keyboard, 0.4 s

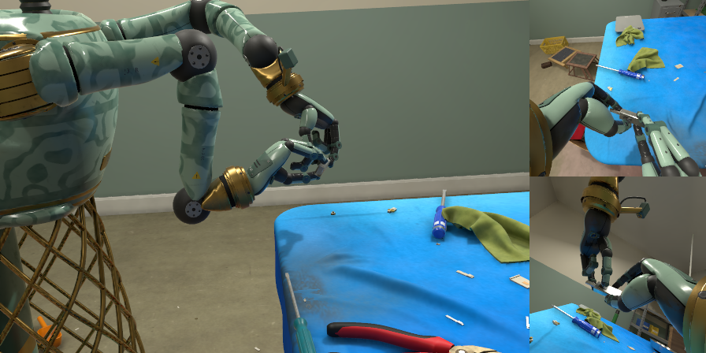R 69 271 860, 87 36 34, 40 -91 -8, 6, tips 14 27 104, 13 53 105, 6 37 57. L 79 266 890, 1 79 -61, -84 -32 -43, 9, tips 13 -24 104, 13 -55 105, 5 -37 54. Camera 381, -1 31 95, 100 5 0

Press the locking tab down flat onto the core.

R> x6 L> a1 f1 w1 x9
